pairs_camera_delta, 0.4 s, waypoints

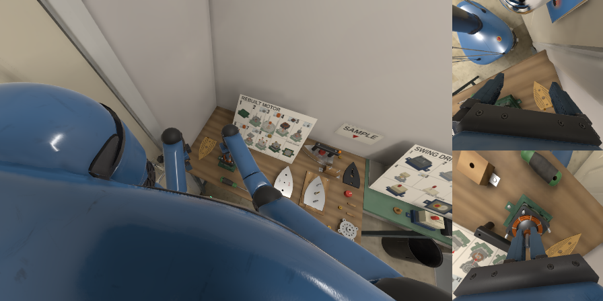R 18 24 887, 0 46 89, -93 34 -17, 15. L -208 49 813, 0 45 89, -47 -79 40, 94. Base. Camera 903, 0 -46 -89

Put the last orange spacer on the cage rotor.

R: position x=+0 y=+4 z=+9 grip=-8 | base forward=+0 left=+0 turn_left=+0.0
